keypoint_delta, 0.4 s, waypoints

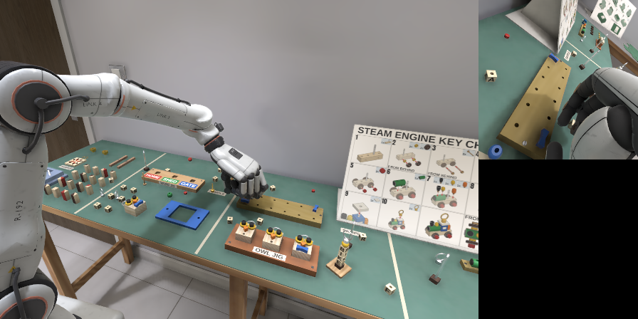R 26 486 677, 6 100 -3, 92 -7 -38, 15, tips 25 41 154, 24 92 157, 9 61 105, -14 57 94, -30 55 85. Camera 530, 1 45 89, 100 -2 0

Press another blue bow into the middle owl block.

R505519510504499500496500504t500500500i501499500m500500500r500500500l500500500
